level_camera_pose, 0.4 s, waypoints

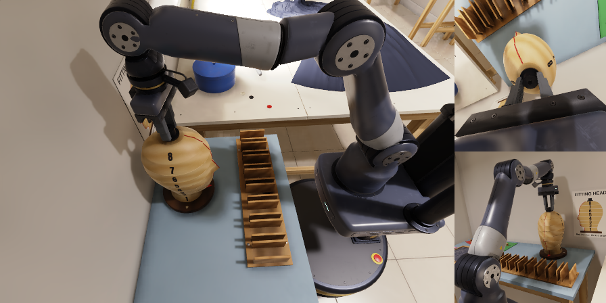R -147 360 350, 1 100 0, -15 0 -99, 30. Base. Camera 627, -3 79 61, 100 3 0
R463590337501600500485500401030 B500500500

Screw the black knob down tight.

R463590337501600500473500404020
